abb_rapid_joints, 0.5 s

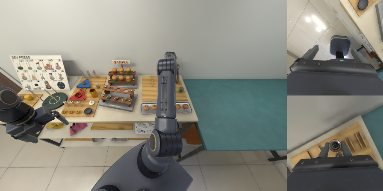R joints 34 48 -34 48 10 49 8, 473 -742 92, 18 -36 -92, -89 -45 0, 40. L joints -22 16 -2 96 -19 77 26, 420 147 250, 0 0 -100, 0 -100 0, 110. Torso joints 538. Base. Head -41 50. Camera 31 -53 687, 48 -42 -77, -66 -75 0
T_ROB_R: MoveAbsJ [34.3,48.0,-33.6,47.9,10.0,48.9,8.4], vmax, fine, tool0;
T_ROB_R: g_MoveTo 40.3;
T_ROB_L: MoveAbsJ [-22.2,15.6,-2.1,95.7,-18.7,76.6,25.7], vmax, fine, tool0;
T_ROB_L: g_MoveTo 110.0;
Set_torso [537.5];
Set_base [0.0,0.0,0.0];
Set_head [-41.0,50.1];

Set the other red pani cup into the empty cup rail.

T_ROB_R: MoveAbsJ [11.1,32.7,-45.3,78.9,2.5,38.5,18.4], vmax, fine, tool0;
T_ROB_R: g_MoveTo 37.6;
T_ROB_L: MoveAbsJ [-22.2,15.7,-2.1,95.7,-18.8,76.5,25.8], vmax, fine, tool0;
